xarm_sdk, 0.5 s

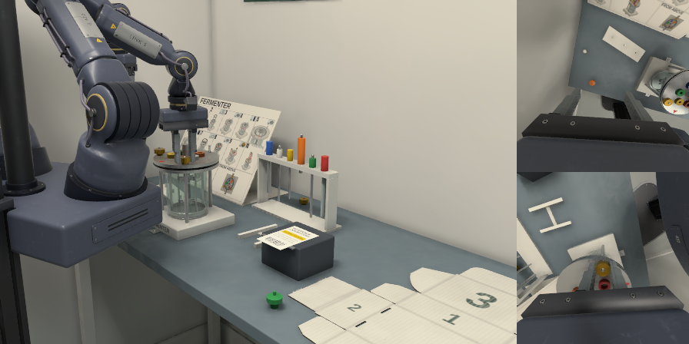R 325 -144 961, 0 -1 -100, -82 57 0, 26. L 462 185 1071, 0 0 -100, -13 -99 0, 82. Base. Camera -710 -932 1290, 84 47 -27, 49 -87 0
right.set_servo_cartesian([325.4, -144.3, 960.9, -179.8, -0.3, -124.8])
right.set_gripper_position(200)
left.set_servo_cartesian([462.1, 185.4, 1071.4, -179.9, -0.1, -7.6])
left.set_gripper_position(632)
base.move(0.0, 0.0, 0.0)

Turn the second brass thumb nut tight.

right.set_servo_cartesian([325.9, -142.7, 960.9, -180.0, 0.0, -159.1])
right.set_gripper_position(286)
left.set_servo_cartesian([462.3, 186.1, 1071.6, -179.9, -0.1, -7.6])
